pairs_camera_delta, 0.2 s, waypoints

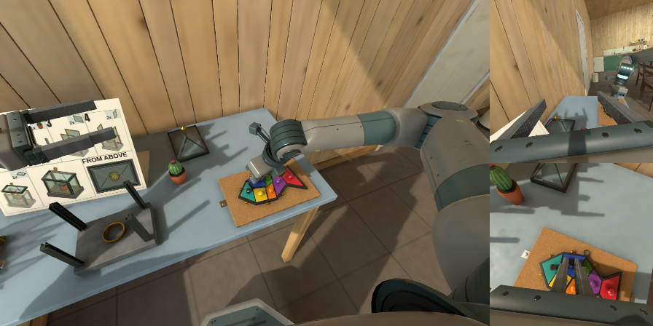R 41 51 690, -21 40 89, 81 -44 39, 14. L -334 -101 472, 75 -40 53, 66 57 -49, 128. Camera 599, 0 -66 -75

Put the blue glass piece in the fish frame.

R: position x=-1 y=+3 z=+3 rotation rx=-0.3 ry=-0.5 rz=-0.7 grip=-14 | L: position x=+0 y=+0 z=+0
